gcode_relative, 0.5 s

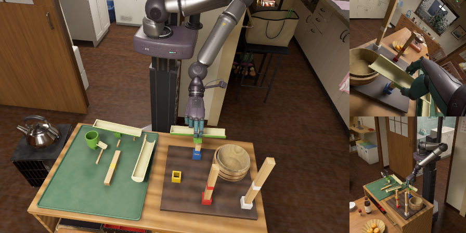R 446 254 173, 18 6 -98, 98 8 19, 38, tips 15 20 124, 23 73 125, 6 73 125, -10 42 56, -22 42 51. Base. Camera 1071 245 853, -71 -10 -70, -18 98 4

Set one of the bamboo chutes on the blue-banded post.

G91 G1 X2.0 Y2.3 Z-10.6 A-0.2 B-0.4 C0.5 S23.6
